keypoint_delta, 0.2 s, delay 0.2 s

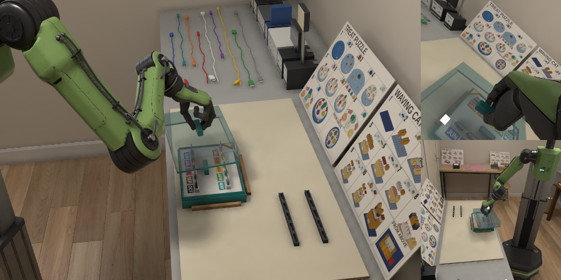R -75 818 1308, 3 100 -5, 97 -2 24, 10, tips 14 34 123, 23 59 125, 5 59 125, -11 43 55. Base. Camera 1789, -3 55 83, 100 5 0

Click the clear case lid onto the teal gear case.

R499499501511501502491501497t502525489i498488495m500487494r500500500 B500500434
